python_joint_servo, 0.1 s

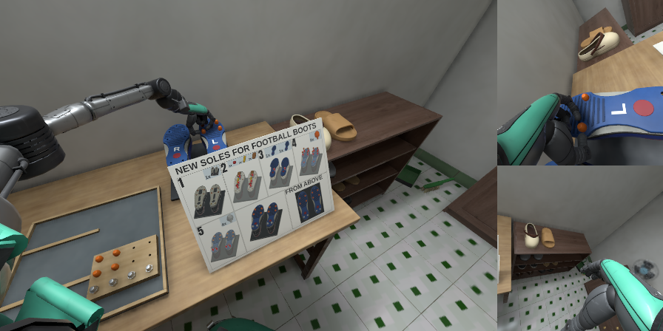R joints -2 128 37 88 117 -77 21, 481 -335 551, 0 0 -100, 100 0 0, 96, tips 15 -12 123, 21 106 124, 4 106 125, -13 107 122, -28 104 102. L joints 86 57 -90 59 107 -47 -30, 634 413 137, 0 0 -100, -92 40 0, 13, tips 17 -27 107, 20 -66 109, 6 -44 65, -10 -42 57, -22 -41 51. Torso joints 260. Base. Head 20 39. Camera 127 30 556, 66 27 -70, 34 -94 -4
right.servo_j([-0.033, 2.235, 0.640, 1.543, 2.045, -1.348, 0.361])
right.gripper.move(0.096)
right.move_thumb(0.015, -0.012, 0.123)
right.move_index(0.021, 0.106, 0.124)
right.move_middle(0.004, 0.106, 0.125)
right.move_ring(-0.013, 0.107, 0.122)
right.move_little(-0.028, 0.104, 0.102)
left.servo_j([1.505, 1.001, -1.564, 1.035, 1.875, -0.820, -0.524])
left.gripper.move(0.013)
left.move_thumb(0.017, -0.027, 0.107)
left.move_index(0.020, -0.066, 0.109)
left.move_middle(0.006, -0.044, 0.065)
left.move_ring(-0.010, -0.042, 0.057)
left.move_little(-0.022, -0.041, 0.051)
torso.move(0.260)
base.move(0.000, 0.000, 0.000)
head.move(0.349, 0.681)

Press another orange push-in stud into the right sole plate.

left.gripper.move(0.014)
left.move_thumb(0.017, -0.025, 0.106)
left.move_index(0.018, -0.068, 0.108)
left.move_middle(0.006, -0.043, 0.072)
left.move_ring(-0.010, -0.041, 0.061)
left.move_little(-0.021, -0.038, 0.056)
base.move(0.000, 0.000, -0.001)
